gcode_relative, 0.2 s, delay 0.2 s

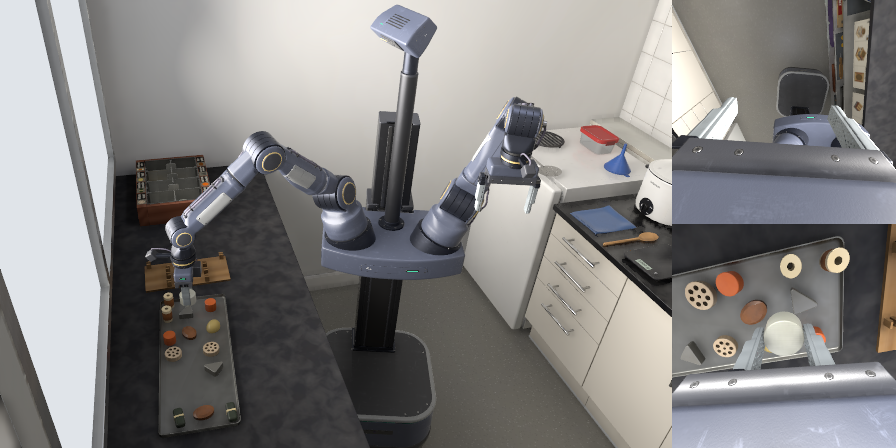R 352 -613 110, 0 0 -100, -99 -15 0, 45. L 428 208 517, 0 0 -100, 0 -100 0, 110. Base. Camera 1637 -205 1248, -83 1 -56, -2 100 5

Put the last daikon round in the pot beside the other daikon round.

T1 G91 G1 X-54.8 Y-10.6 Z5.3 A0.5 B0.0 C1.0 S43.6
